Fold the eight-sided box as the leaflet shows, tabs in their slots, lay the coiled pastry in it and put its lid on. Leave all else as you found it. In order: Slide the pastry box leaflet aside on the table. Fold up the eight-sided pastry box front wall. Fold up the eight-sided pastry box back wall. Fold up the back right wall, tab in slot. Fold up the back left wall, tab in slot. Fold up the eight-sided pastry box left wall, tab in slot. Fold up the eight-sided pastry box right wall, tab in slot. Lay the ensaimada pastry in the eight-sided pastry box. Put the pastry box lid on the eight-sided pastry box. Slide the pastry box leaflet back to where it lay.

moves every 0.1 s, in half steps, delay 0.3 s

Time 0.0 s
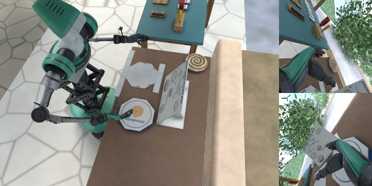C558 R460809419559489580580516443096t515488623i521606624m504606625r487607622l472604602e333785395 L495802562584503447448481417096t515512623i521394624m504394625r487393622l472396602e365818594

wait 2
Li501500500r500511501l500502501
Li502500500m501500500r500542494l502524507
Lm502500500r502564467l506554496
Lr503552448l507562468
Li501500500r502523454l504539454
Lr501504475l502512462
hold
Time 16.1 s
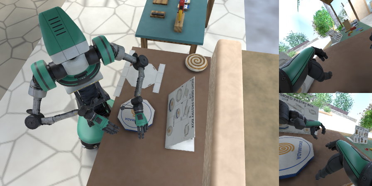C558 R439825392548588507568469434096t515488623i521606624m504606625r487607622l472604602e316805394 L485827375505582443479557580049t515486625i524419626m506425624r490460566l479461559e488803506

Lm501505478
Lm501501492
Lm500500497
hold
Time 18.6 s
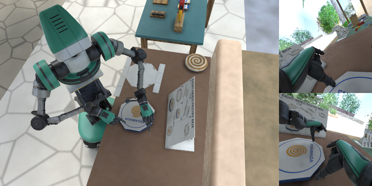C558 R452825408546588514577469444072t515488623i515605624m506544574r490540566l479539560e332805391 L500827398513582444467557576072t515512623i515394624m506456574r490460566l479461559e482803532

B481511578
B480511579
B480511579
B481511577
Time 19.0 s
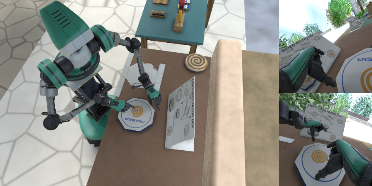C558 R466825435542588524587469462072t515488623i515605624m506544574r490540566l479539560e353805392 L515827436525582448451557567072t515512623i515394624m506456574r490460566l479461559e468803563

B482511572
B484510566
B486509559
B487508551
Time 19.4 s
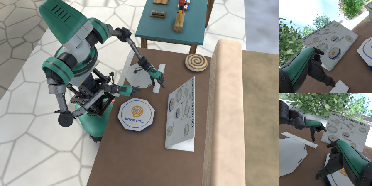C558 R474825466535588533594469484072t515488623i515605624m506544574r490540566l479539560e373805399 L522827479536582456437557553072t515512623i515394624m506456574r490460566l479461559e446803591

B489506542
B492504531
B496503520
hold
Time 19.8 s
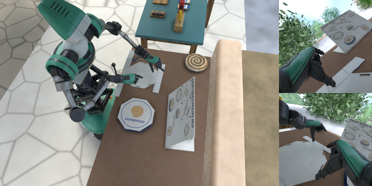C558 R476825490529588538595469500072t515488623i515605624m506544574r490540566l479539560e387805405 L520827510543582462429557542072t515512623i515394624m506456574r490460566l479461559e428803607

hold
hold
hold
hold
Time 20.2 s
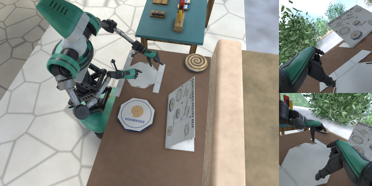C558 R475825497527588540595469504072t515488623i515605624m506544574r490540566l479539560e390805407 L519827519545582464427557539072t515512623i515394624m506456574r490460566l479461559e424803610

hold
hold
hold
hold
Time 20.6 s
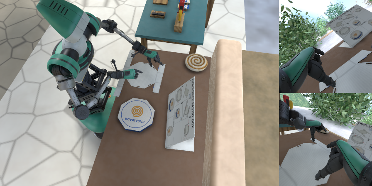C558 R475825497527588540595469504072t515488623i515605624m506544574r490540566l479539560e389805407 L519827519545582465427557539072t515512623i515394624m506456574r490460566l479461559e424803610

hold
R494502512495498504500t500502501i500492502 L496496505498502504500t500493502i500502501
R488506527490498507500t500507502i500487502 L496492511496504511500t500488502i500507502
R476512548484498512500t500512501i500484497 L496490515494506519500t500485500i499511501
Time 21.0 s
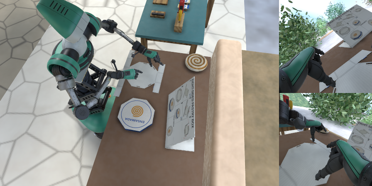C558 R475825496527588540595469504072t515488623i515605624m506544574r490540566l479539560e389805407 L519827519545582465427557539072t515512623i515394624m506456574r490460566l479461559e424803610

R465518564475496516500t500513501i500488494 L501492514496506525500t500489498i500512501
R454520572472496519500t500510500i500489487 L513504508501504524500t500492494i500512495
R446522571473498518500i500492487 L527516492506504521500t500491488i500512489
R442520566475500514500i500496493e544516575 L536528471514502515500t501489485i501512483
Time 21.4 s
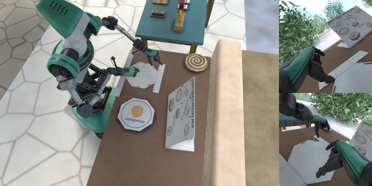C558 R470828505519594529597478510053t515498624i515587622m506544574r490540566l479539560e397808415 L518826521533586461422548540051t515497624i515406625m506456574r490460566l479461559e428795615

R445518559476502511500t500500497i501497494e538512574 L542536453522502509500t501487495i500508498m500500499r500500499
R450514550478504507500t500504493e528512567 L543538440527504502500t500500499i500499499m500501500r499500500
R456510541482504503500t501510485e516510558 L539532436529506498500t500500498i500501498r499500500
R468508527488504501500t501513489i500498500e509506538 L528522447524504495500t500491494i502512492m500500499r500500499l500500499
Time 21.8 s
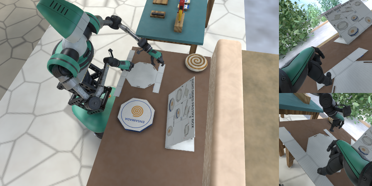C558 R458833519508599511599490513043t515504625i515580610m506544574r490540566l479539560e406812431 L525832516522592468418535545031t516484611i516421612m506456574r490460566l479461559e438794606

R479504516t500514499i501490497m500500498r500500498l500500498 L515512464516502495500t501478491i503523490m500500497r501500497l501500497
R490500507t499497500i500501500m500499500r500500499l501500500 L507506482t500501498i500498498m500500501r501500500l501500500
R497500502498500501500t500499496i500502500 L501500494503500498500t500506499i499493499m500500502l500500501
Rt500496491i499506501m500500501r500500501l500500501 Lt500514501i498486501l500500502
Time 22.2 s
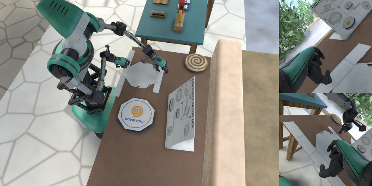C558 R450834525507600502599493511027t516517613i516575607m506544574r490540566l479539559e408813440 L531837506522596484420528553016t516475607i517432608m506456573r490460565l479461558e446796592

Lt500507500
hold
hold
R500508500501500494500 L500502500502500506500
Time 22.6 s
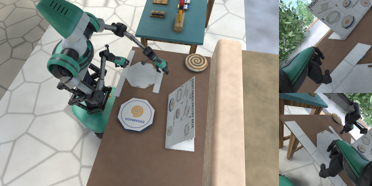C558 R450835525507600501599493511030t516516608i516578607m506543574r490540566l479539559e409813441 L531838505523596485420527554028t516483607i516423608m506456575r490460566l479461559e447797591

R500516500500500490500 L498506501507500512500
R502528499502500486500 L494512502513500518500
R502534499502502483500 L490516500515502524500
R499538498501502482500 L492516499515502524500
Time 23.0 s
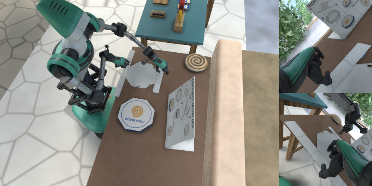C558 R450836525510599501599490511030t516516607i516578607m506544574r490540566l478539560e408814440 L531838505519597487419523554030t516484607i516422608m506456575r490460566l479461559e448796590

R500538500501500482500 L493516500513502520500
R502536499502500483500 L493518500510500513500
R502534499502500483500 L496518501505500506500
R502530499502500486500e494502492 L496520501
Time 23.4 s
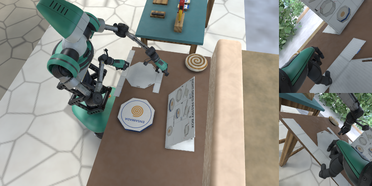C558 R451844525523597502597477510030t516516607i516578607m506544574r490540566l478539560e404815437 L529842506503600497418504556030t516484607i516422608m506456575r490460566l479461559e451794585

R504526499502500489500 L497520502
R512518496501500492500 L498518501501500502500
R516508495500500497500 L498512501502500503500
R518502494500500503500 L497510500502500503500
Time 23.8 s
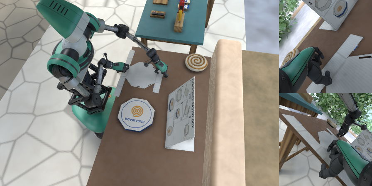C558 R452851525533594503594467509030t516516607i516578607m506544574r490540566l478539560e402816435 L528847506500600500418500557030t516484607i516422608m506456575r490460566l479461559e451795583

R516498495499500508500 L499508498502500503500
R513496498498500517500 L500508500504500505500
R509496498498500524500i500501501 L500506500504500505500
R506498498497500530500 L498506501504500505500
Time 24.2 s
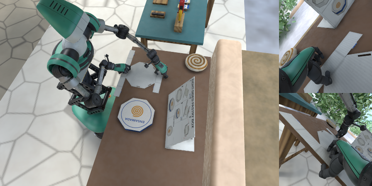C558 R456852524532595503594468509030t516516607i516578607m506544574r490540566l478539560e403815435 L527849506497600501418497556030t516484607i516422608m506456575r490460566l479461559e452795582

R504498499497500530500e520492513 L498506501502500503500
R503500500498500527500 L497506500502500503500
R503502500498500524500i499502502 L496506501502500503500
R503504500498500517500 L491506502
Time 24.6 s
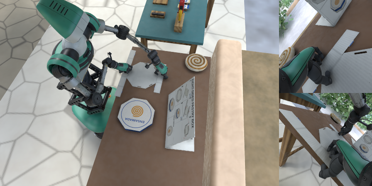C558 R457851524513599502599487510030t516515607i516577606m506544574r490540566l478539560e406814437 L527850507494600504418493556030t516484607i516422608m506456575r490460566l479461559e452795580

Rt500501500i499503503 L486506505
L484506505
L484506505
R502506499498500504500i499504503 L484506505
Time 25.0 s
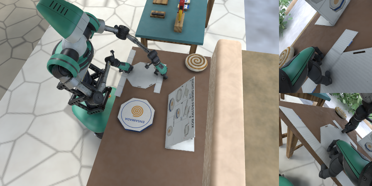C558 R457850524503600501599497510030t516515607i516577606m506544574r490540566l478539560e408813438 L526850507493600504418492556031t516484607i516419607m506456575r490460566l479461559e452795581

Ri499505504 L487504502i501507500
R503504498498500507500 L490504503500500500500i502510499
R503502498497500510500t499501499 L491502502496500495500i502512499
R503502498498502511500i498506504 L494502502493502490500i502514498
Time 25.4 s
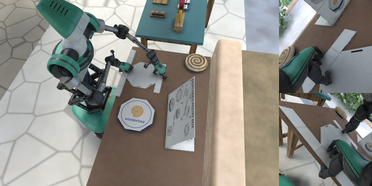C558 R456850524502600501599498510030t516515608i516576606m506544574r490540566l478539560e408813439 L524850507494600504418492556034t516484607i515414608m506456575r490460566l479461559e451795583

R503500498498502511500t499502498i498507503 L494502502489502486500i502515497e486504528
R505500496497502512500i498508503 L492500503487500482500i503515497
R506498495496500515500 L492498503484500479500i503515496
R506494495498500514500 L491498502483502478500
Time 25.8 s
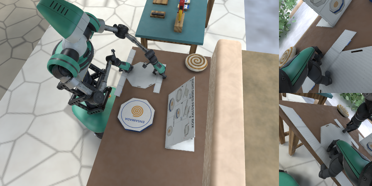C558 R456849524496600500599504510030t516515608i516577608m506544574r490540566l478539560e409813440 L524850507501600499417501556033t516484607i515416609m506456575r490460566l479461559e449796586

R506492495498502511500 L491496502485502476500i502512496
R506492498t498500499 L492498503488500481500i501505498
R504492499500500503500 L496498501490500487500t500501500i499494501
Ri500502500 Li498491502
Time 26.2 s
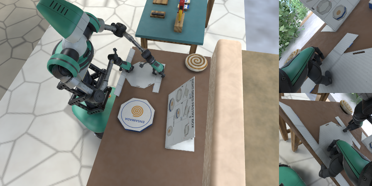C558 R457848523487599499599513510031t516517607i515581609m506544574r490540566l478539560e410812441 L523849507517598488419520555025t516484607i518430605m506456575r490460566l479461559e444799593

Ri500501500 L500502500498500497500
Rt500499500i500500499 Lt500502500i499496501
Ri500499500
Rt500499500i500498500 Lt501502500
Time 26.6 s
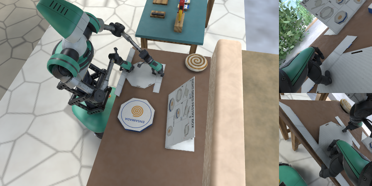C558 R457847523487599499599513510031t515517607i515582609m506544574r490540566l478539560e411812442 L523848507522596484421527554029t515484607i516423607m506456575r490460566l479461559e441800595

Ri500498500
Ri500498499
R501502502i500498499 L504500499504500505500
R501504502i500498499 L509498498508500511500
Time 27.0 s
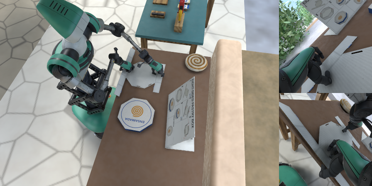C558 R457847523487599499599513509032t515516607i515581609m506544574r490540566l478539560e411812442 L523848507523596484421528554030t516484607i516422607m506456575r490460566l479461559e441800595

R500506500i500498500 L518496497512500519500
R500508500500500500500t500500499 L522496496515500524500
R500508500500500497500 L524500495516500525500t500499500
R498508501 L519506496518500524500
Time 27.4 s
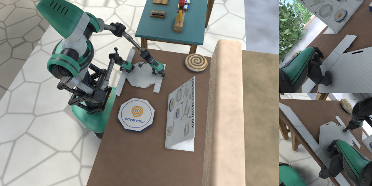C558 R457848523486599499599514510031t515515607i516579607m506544574r490540566l478539560e411812442 L525848507515598489419518555031t516485607i516422607m506456575r490460566l479461559e445798592

R497508500 L512512496516500521500
R497508500 L503516498512500516500
L496512501507500510500
Rt501499500i500500502 L492506503504498505500
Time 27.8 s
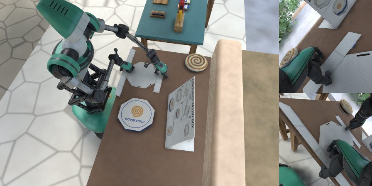C558 R457849523489599499599511510030t516516607i516578607m506544574r490540566l478539560e410812441 L528849506497600501417497556030t516484607i516422607m506456575r490460566l479461559e452794582

L488504504
Ri499501502 L485504504
L484504505
Rt500500499 L485504506i500500501
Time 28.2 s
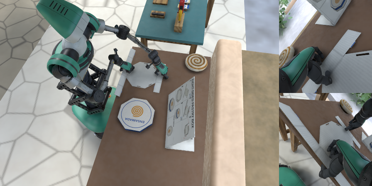C558 R457849523489599499599511510031t516515607i516577606m506544574r490540566l478539560e410812441 L527850507492600505417491555030t516484607i516421607m506456575r490460566l479461559e453794580

Ri499502503 L488504507i500501501
L491502504i500503501
Rt499500499 L492502503498502497500
R497508500498500501500i499503503 L494502502495502494500i501506500
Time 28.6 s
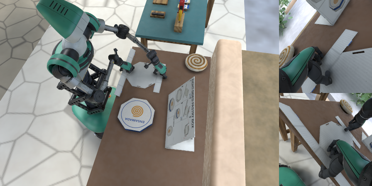C558 R457849523489599499599511510030t516515607i516577606m506544574r490540566l478539560e410812441 L524850507493600505417491555032t516484607i515418607m506456575r490460566l479461559e452794582

R497506500t499501499 L494500502493500490500
R499506498500500500500i499504503 L497498502489500486500i501508499
R502502499i499504503 L497498502486500481500
R502500499498500504500i499505503 L496496501486500478500i501508498e478508534
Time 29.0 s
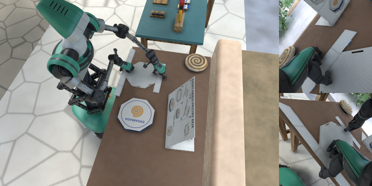C558 R457849524490599499599510510030t516515607i516577607m506544574r490540566l478539560e410813441 L524850508497600502417497556032t516484607i515418609m506456575r490460566l479461559e450795585

R503496498498500507500 L494496502485500476500i501508498
R505492496499500508500 L493496500482500476500t499500500
R506490498i499505501 L494496502486500481500i501507497
R504492499 L496498501490502487500t500501500i500499500
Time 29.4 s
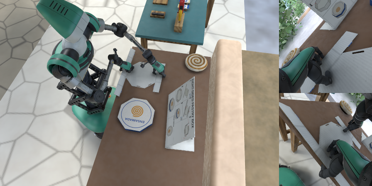C558 R457848524489599499599511510030t516516607i516577609m506544574r490540566l478539560e410812441 L524849507512599492418515555031t516484607i516420609m506456575r490460566l479461559e446797592

R504496499t500499500 L497500500494502492500t500502500i499496501
R502498499i500502500 Li499495501
Lt501503500
Ri500501499
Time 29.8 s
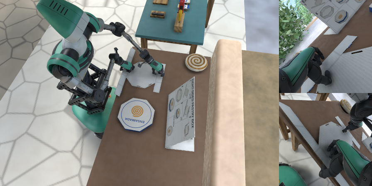C558 R458847523487599499599513510031t516516607i515580609m506544574r490540566l478539560e411812442 L523848507522596484420527554027t515483607i516425607m506456575r490460566l479461559e442799595

Ri500500499
Lt502503500
Ri500499500
L500502500
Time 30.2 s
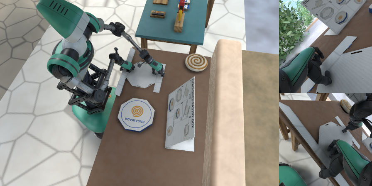C558 R458847523487599499599513510032t516515607i516581608m506544574r490540566l478539560e411812442 L524848507522596484421528554030t515484607i516422607m506456575r490460566l479461559e442799595

R500500500 L503502500504498505500
R500502500i500498500 L507500500507498510500
R500506503t499501499 L513496498511500514500
R500508503 L518492497512500519500
R497510502500500500500 L520496497514500522500t499499500
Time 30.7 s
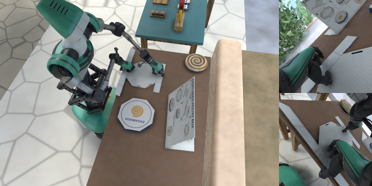C558 R458847523487599499599513510032t516515607i516580608m506544574r490540566l478539560e411812442 L524848507520597486420524554031t516485607i516422607m506456575r490460566l479461559e444798594

R496510501 L519504496514500522500
R497510500i500499501 L514510495514500519500
R497510500500500500500 L508514497513500518500
R497510500 L504512499511500514500
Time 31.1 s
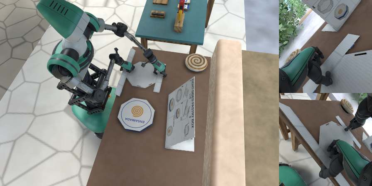C558 R458849524487599499599513510030t515516607i516578607m506544574r490540566l478539560e410812442 L527848507506600495417507556031t516486607i516422607m506456575r490460566l479461559e450794586

L503510500507500510500
R497510500 L500506500504500505500
hold
Rt500499500i499501503
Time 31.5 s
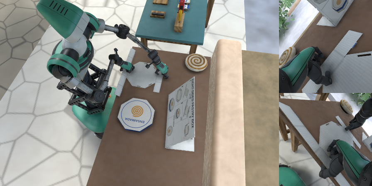C558 R458849524489599500599511510030t515516607i516578606m506544574r490540566l478539560e410812442 L528850507493600504417492556031t516485607i516422607m506456575r490460566l479461559e454793579

Li500500501
hold
R494510499 L498504501504500505500
Ri499502503 L497504502506500508500
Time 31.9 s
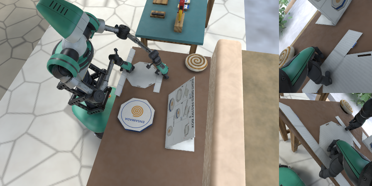C558 R458849524489599500599511510030t516515607i516577606m506544574r490540566l478539560e410813442 L528850507492600505417491556031t516485607i516422607m506456575r490460566l479461559e454793579

L492504503505500506500i500500502
Ri499502503 L486506505
Ri499502504 L485506506
Rt501501499 L485508506
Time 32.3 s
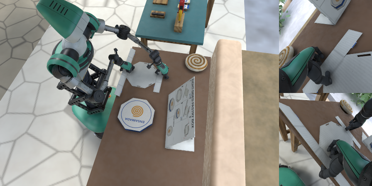C558 R458849524489599500599511510031t516515607i516578606m506544574r490540566l478539560e410813442 L528850507489599507418487555031t516485607i516422607m506456575r490460566l479461559e455792578

Ri499502504 L485508506i500500501
L485508504
Ri499503504 L490508503
hold
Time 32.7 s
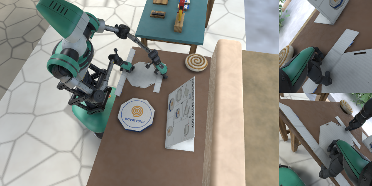C558 R458849524489599500599511510030t516516607i516578607m506544574r490540566l478539560e410813442 L525850508489599507418487555031t516485607i516421608m506456575r490460566l479461559e454792580

Li500503501
Rt500499500 Li500504501
Li501505501
L494508502500500500500i501505500
Ri499504503 L492506503498500497500i501506500
L494506505496500495500
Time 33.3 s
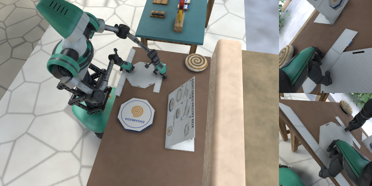C558 R458849524489599500599511510030t516516607i516578608m506544574r490540566l478539560e410813441 L524850508489599507418487555032t516485607i515419608m506456575r490460566l479461559e453793581

Rt499500499 L495504504494502492500i501507499
Ri499505503 L497502502492502489500i501508499e491502524
L496500501490500487500i501508498
L494498502489500486500i501508498
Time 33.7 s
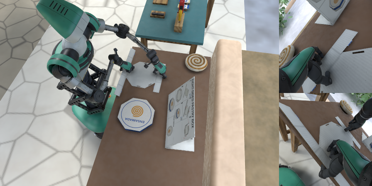C558 R458849524489599500599511510030t516515607i516577607m506544574r490540566l478539560e410813442 L524850508494600504417493556032t516485607i515419609m506456575r490460566l479461559e452794584

L494500502488500484500
Ri499506503 L494498502486500481500i501508497
L494498502486502478500
R499512498 L496500501491502484500i501508497
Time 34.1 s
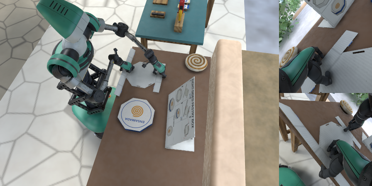C558 R457849524489599500599511510030t516515607i516577607m506544574r490540566l478539560e410813442 L524850508504600496417506555032t516485607i515420609m506456575r490460566l479461559e449795589

Lt500499500
Ri499506504 Li502508497
Ri499507504
hold
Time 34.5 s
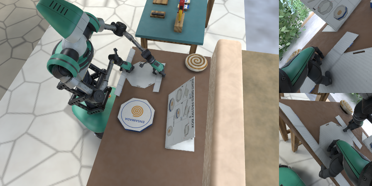C558 R457849524489599500599511510030t516516607i516578607m506544574r490540566l478539560e410813442 L524849508515598490418518555031t516484607i516421608m506456575r490460566l479461559e446797593

L496502501496500495500
L494500502493500490500i501508497
L491498502492502489500
Ri499508504 L490494503492502489500t500501500
L490490503494500492500i500500501
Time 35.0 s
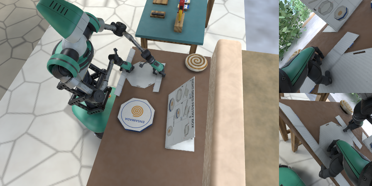C558 R457849524489599500599511510030t516516607i516577607m506544574r490540566l478539560e410813442 L524848508518598488419521554030t516484607i516421608m506456575r490460566l479461559e445798594

L492486503i499494502
L490486503
L487488502i499496501
Ri499508504 L485490504
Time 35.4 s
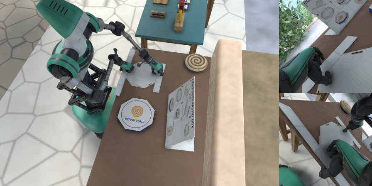C558 R457849524489599500599511510030t516516607i516578607m506544574r490540566l478539560e410813442 L522846508523596484420528553028t516484607i517426607m506456575r490460566l479461559e442799597

R500508497 L484492505
R505504496e510494500 L485496504
R509496496i498508504 L488498504
R516488495498500501500 L492498503
